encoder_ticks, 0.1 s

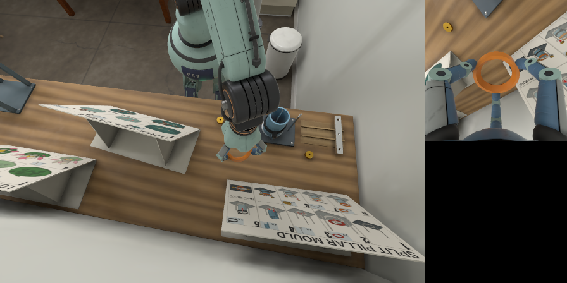R joints -26 22 96 -5 55 9, 451 217 203, 1 -1 -100, 94 33 1, 76, tips 0 -46 146, 41 22 147, -40 23 146. Torso joints 281. Base. Camera 628 203 731, -32 -11 -94, -16 99 -6
1752,2298,3136,1993,2678,2155,76,0,-46,146,41,22,147,-40,23,146,281,0,0,2048

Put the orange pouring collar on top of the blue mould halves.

1699,2267,3172,1996,2676,2102,62,0,-36,145,28,14,145,-27,16,144,281,0,0,2048
